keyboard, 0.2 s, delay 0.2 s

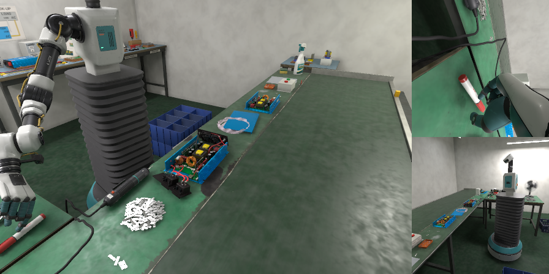R -528 525 460, -21 82 -53, 92 -1 -38, 17, tips 15 24 124, 15 70 126, 6 44 74, -10 40 66, -22 39 60. Base. Camera 556, 0 48 88, 100 0 0

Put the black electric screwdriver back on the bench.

> r18 w5 z14 thumb 0 -5 0 index 0 6 0
